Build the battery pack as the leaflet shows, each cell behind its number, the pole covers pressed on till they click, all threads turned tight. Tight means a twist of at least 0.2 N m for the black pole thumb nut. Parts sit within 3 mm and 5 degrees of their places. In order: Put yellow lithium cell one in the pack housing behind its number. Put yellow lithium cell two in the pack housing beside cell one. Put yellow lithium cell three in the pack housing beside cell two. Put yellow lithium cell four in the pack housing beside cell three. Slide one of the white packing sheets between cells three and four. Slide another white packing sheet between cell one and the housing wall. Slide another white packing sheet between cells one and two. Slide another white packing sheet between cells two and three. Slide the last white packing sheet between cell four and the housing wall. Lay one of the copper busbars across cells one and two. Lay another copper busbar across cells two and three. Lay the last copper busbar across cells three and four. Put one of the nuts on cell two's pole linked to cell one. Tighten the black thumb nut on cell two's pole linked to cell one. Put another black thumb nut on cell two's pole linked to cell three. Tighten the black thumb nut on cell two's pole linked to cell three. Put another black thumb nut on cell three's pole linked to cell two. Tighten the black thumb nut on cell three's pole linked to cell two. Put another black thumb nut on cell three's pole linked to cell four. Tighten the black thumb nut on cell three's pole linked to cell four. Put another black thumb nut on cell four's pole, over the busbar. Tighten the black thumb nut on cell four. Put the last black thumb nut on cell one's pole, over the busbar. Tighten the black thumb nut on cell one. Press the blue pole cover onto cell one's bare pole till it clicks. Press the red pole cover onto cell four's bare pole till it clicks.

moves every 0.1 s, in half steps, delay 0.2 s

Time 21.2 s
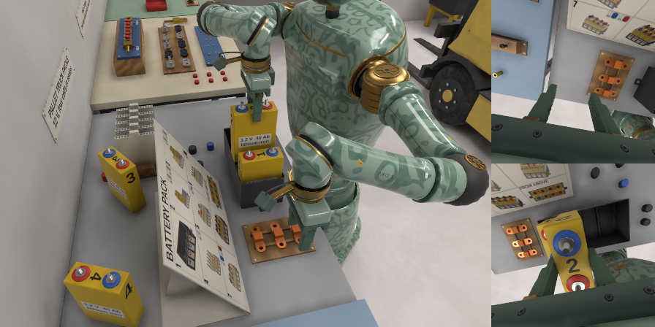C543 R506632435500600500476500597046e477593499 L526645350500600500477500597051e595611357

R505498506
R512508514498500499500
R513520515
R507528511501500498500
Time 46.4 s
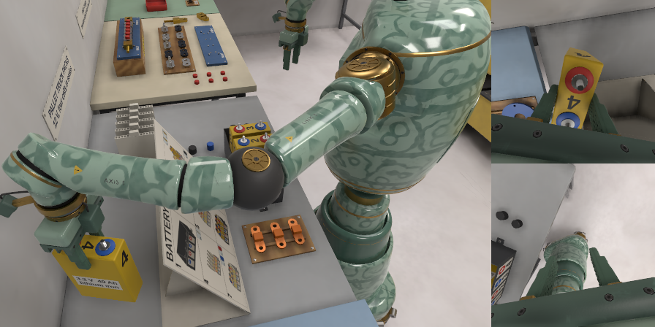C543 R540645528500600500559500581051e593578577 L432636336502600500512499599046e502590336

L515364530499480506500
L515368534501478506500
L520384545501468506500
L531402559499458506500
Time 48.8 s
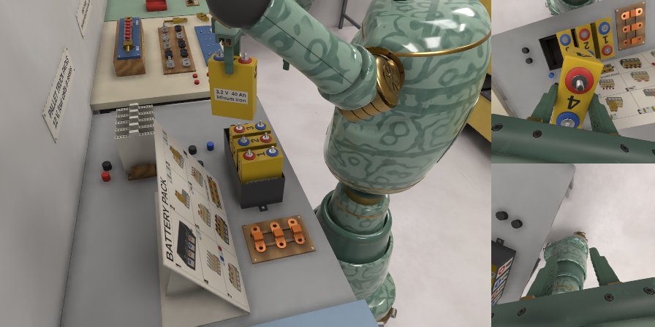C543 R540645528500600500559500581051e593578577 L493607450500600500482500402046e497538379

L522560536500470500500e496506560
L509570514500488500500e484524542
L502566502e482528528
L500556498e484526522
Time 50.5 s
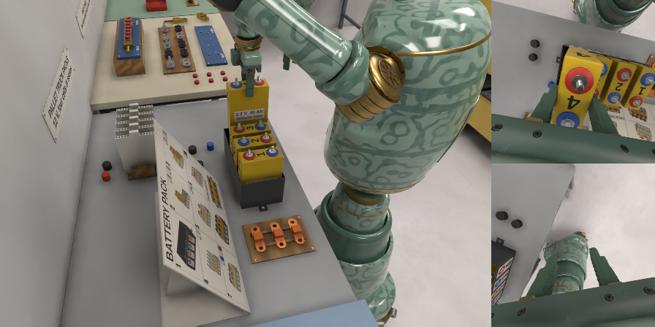C543 R540645528500600500559500581051e593578577 L502633465500600500521500402046e493543402

L493552497
L498568498
L500580498498500500500
L502578498
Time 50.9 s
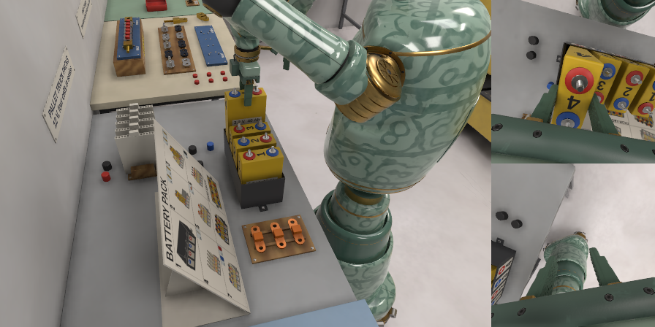C543 R540645528500600500559500581051e593578577 L501643465498600500522500403046e491546405

L502562498
L502538498
L502512498
L502498498
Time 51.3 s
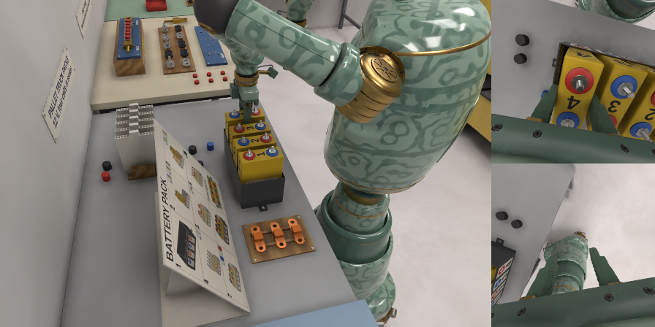C543 R540645528500600500559500581051e593578577 L501660465498600499522500403046e488556411

L502494498
hold
L502502498498500500510
L502502498500500500505
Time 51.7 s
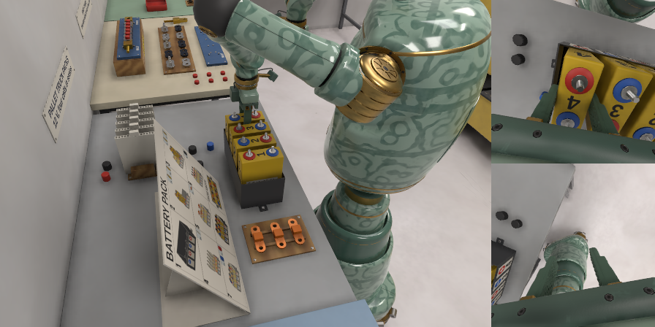C543 R540645528500600500559500581051e593578577 L501661465498600499522500403046e487558412

hold
hold
L502496500
L502472500
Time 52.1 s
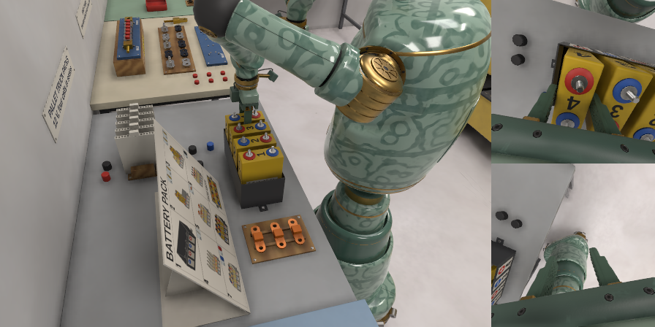C543 R540645528500600500559500581051e593578577 L501661465499600500522500403051e487558412

L500446498
L495430497
L489426494
L467448491
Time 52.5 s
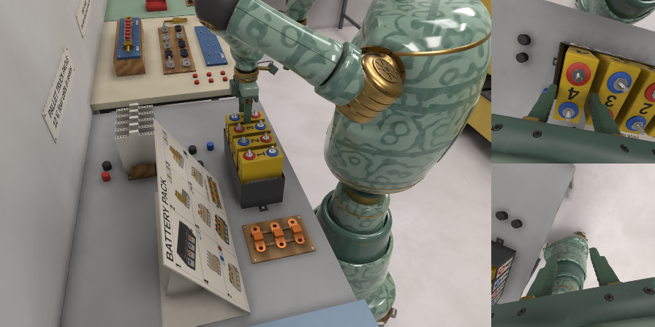C543 R540645528500600500559500581051e593578576 L500654465498600499522500403051e488554410

L444476485
L415494477e475536450
L394500472e467560440
L383504468500498500500e471562443
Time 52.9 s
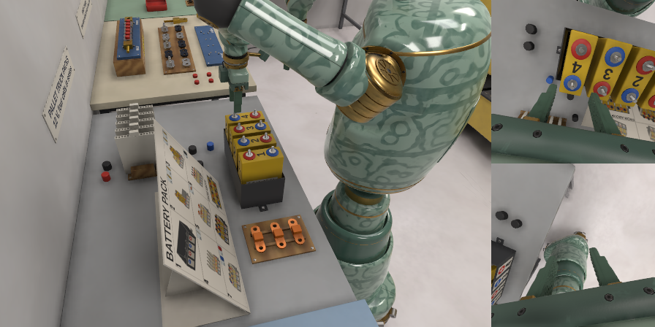C543 R541645528500600500559500581051e593578577 L491644463498600499522500403051e489550402

L383506468
L383506468500500500500
L383506470
L381506470500500500500
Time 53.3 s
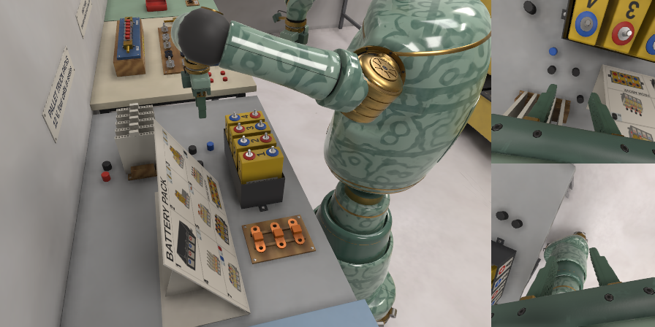C543 R540645528500600500559500581051e593578577 L466646456499600499523500403051e483562391

L381508468
L383508470
L388506473500500502500e492554541
L410504480e496552546
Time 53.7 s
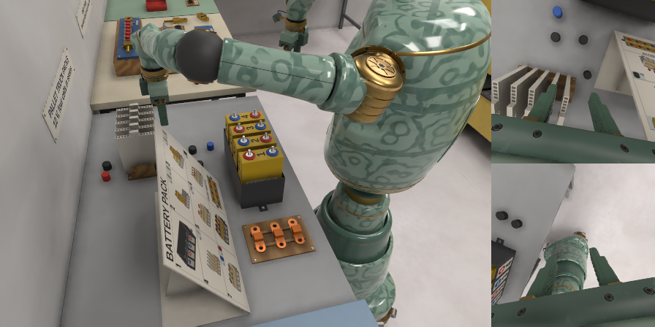C543 R540645528500600500559500581051e593578577 L440647449501600499523499403051e480571392

L437504485500500502500
L468500493
hold
L498498502
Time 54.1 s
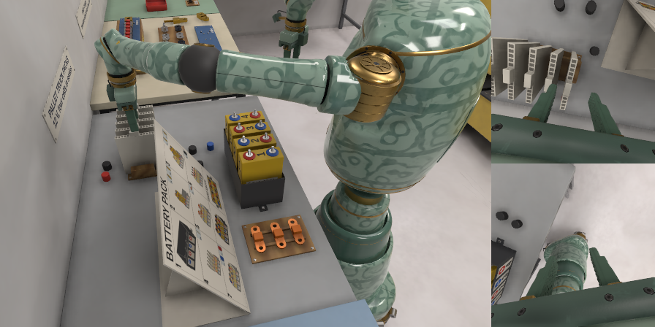C543 R540645528500600500559500581051e593578576 L422649444501600500523499403051e479581401

hold
hold
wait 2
L500498502500500500472
hold
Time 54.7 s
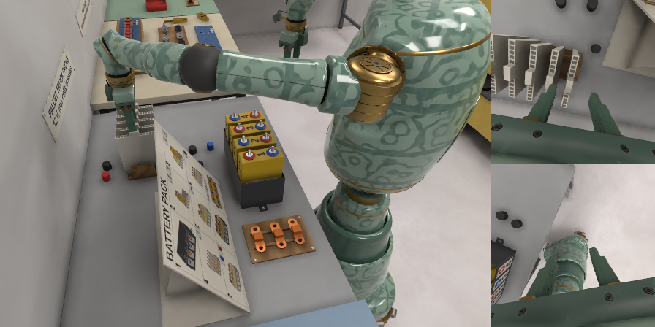C543 R540645528500600500559500581051e593578576 L422649444500600500523500403051e479582402

L502500500
hold
L498508500
L495528503
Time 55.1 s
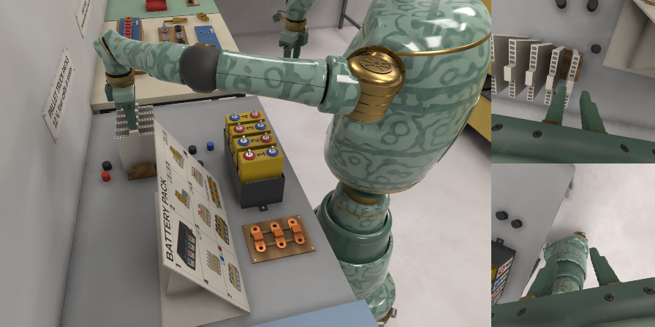C543 R540645528500600500559500581051e593578576 L422649445500600500523500403023e480582402

L495542505500502500500
L497542505
L498530500
L500512500
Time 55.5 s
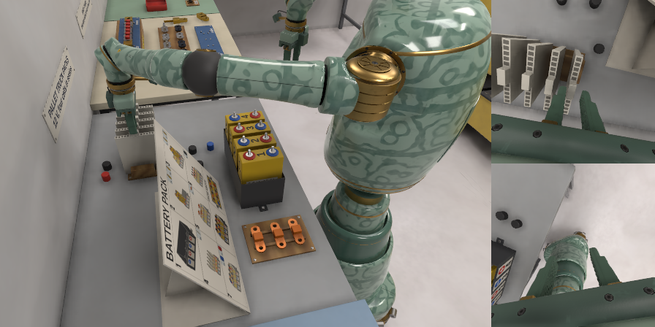C543 R540645528500600500559500581051e593578577 L421655445501600500522499403023e480586405

hold
hold
L500498500500500500497
hold
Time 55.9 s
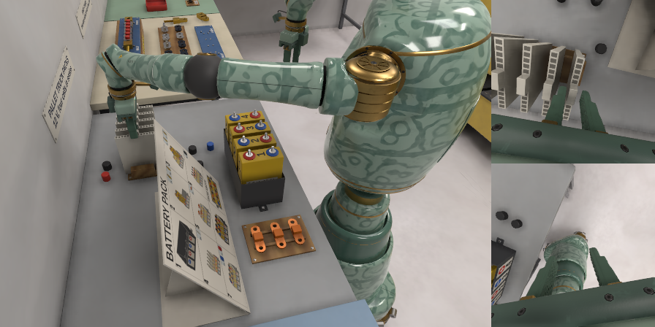C543 R540645528500600500559500581051e593578576 L421658445500600500522500403023e480588407

L502500500500500500497
hold
L500498498500500500497
hold
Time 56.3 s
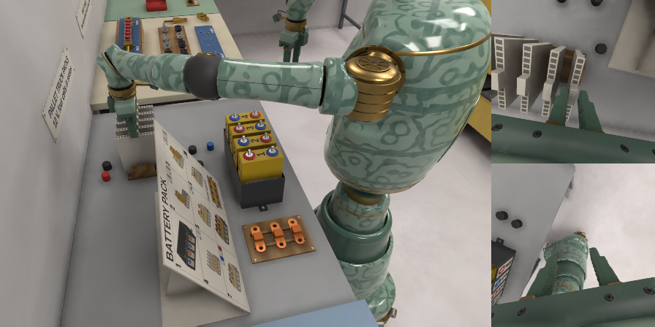C543 R540645528500600500559500581051e593578576 L421658445500600500522499403017e480589407

L502498500500500500497
hold
L502500500500500502497
hold
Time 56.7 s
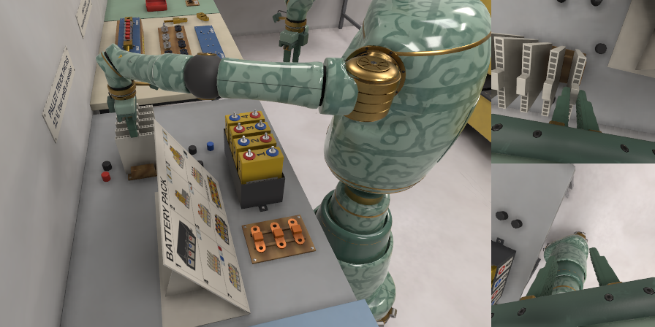C543 R540645528500600500559500581051e593578576 L421658445500600500522499403012e480589407

L500484500
L500458500
L504432499
L510414500
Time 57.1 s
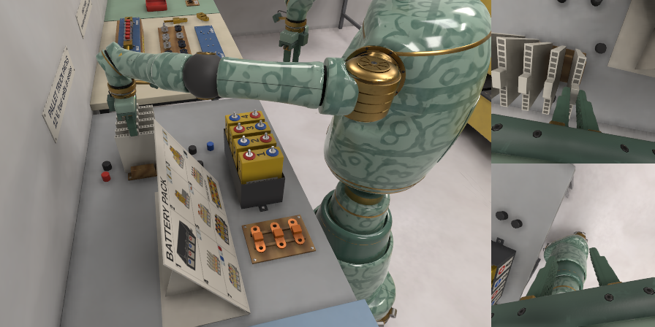C543 R540645528500600500559500581051e593578577 L421656445500600500522500403011e480588406

L526406505e502436473
L549402510e506424460
Re500498500 L566400512e511424455
L575398515e516430460
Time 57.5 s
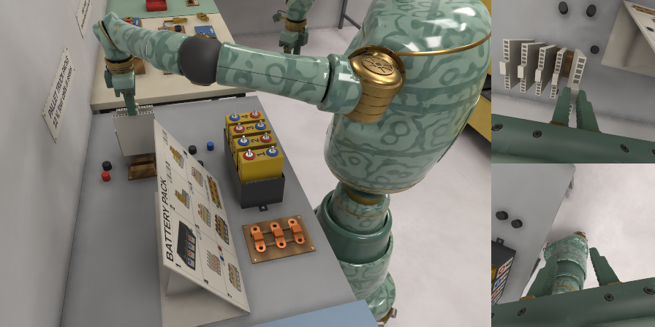C543 R540645528500600500559500581051e593578576 L424637446499600500522500403011e480577401

L583408515e519434465
L596424516e523436466
L608442516
L618460516
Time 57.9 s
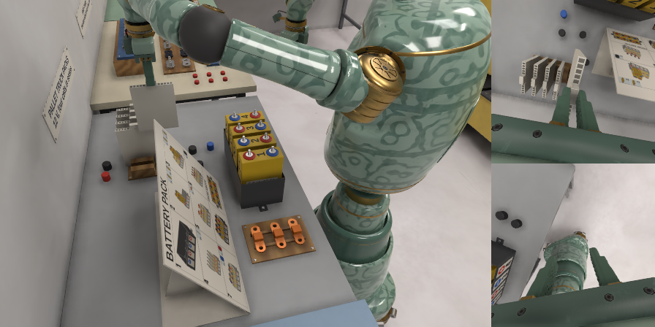C543 R540645528500600500559500581051e593578576 L441617450499600500522500403011e483561391

L624472514
L624480514
L626488516
L626494516
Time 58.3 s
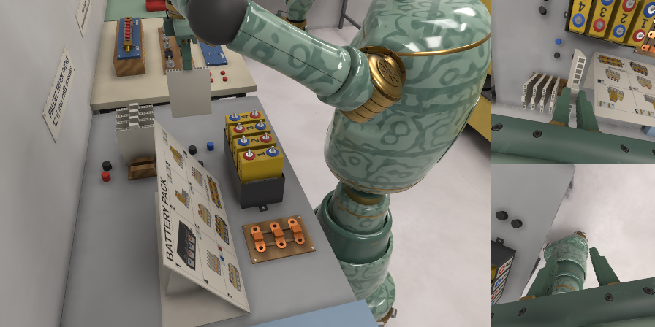C543 R540645528500600500559500581051e593578576 L466608453499600500522500403011e489550384

L622498515
L614500515
L588508512
L553518507
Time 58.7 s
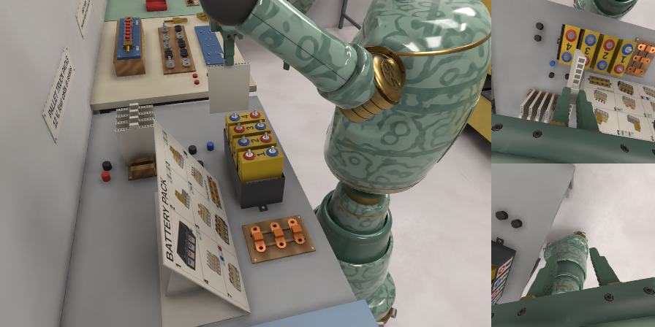C543 R541645528500600500559500581051e593578576 L492607456499600500522500403011e494542384

L525520503
hold
L504502501
hold
